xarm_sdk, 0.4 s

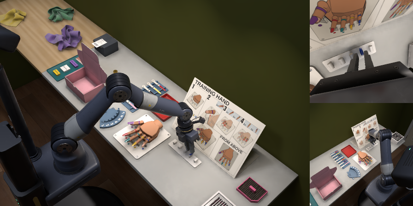R 518 -337 52, 0 -29 -96, -3 -96 29, 19. Base. Camera -288 -1006 1444, 46 52 -72, 75 -66 -1
arm.set_servo_cartesian([518.3, -336.7, 51.9, 163.2, -0.2, -1.6])
arm.set_gripper_position(147)
base.move(0.0, 0.0, 0.0)

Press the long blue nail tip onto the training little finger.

arm.set_servo_cartesian([517.5, -337.7, 49.0, 163.2, -0.3, -1.4])
base.move(0.0, -0.1, 0.0)
